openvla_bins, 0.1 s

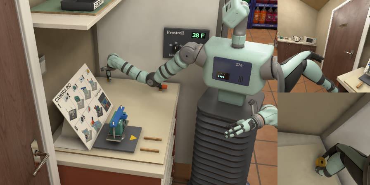R -202 -89 2116, 0 88 48, -33 -45 83, 14, tips 13 20 104, 13 58 104, 5 37 60. L 374 159 1314, -87 31 38, 33 -22 92, 81, tips 13 10 103, 18 -89 104, 3 -89 105. Base. Camera 952, -1 -88 -48

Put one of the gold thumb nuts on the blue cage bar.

128 125 126 128 128 128 2 128 129 128 128 126 128 128 128 128 128 128 128 128 128 128 255 128 128 128 128 128 128 128 128 128 128 128 128
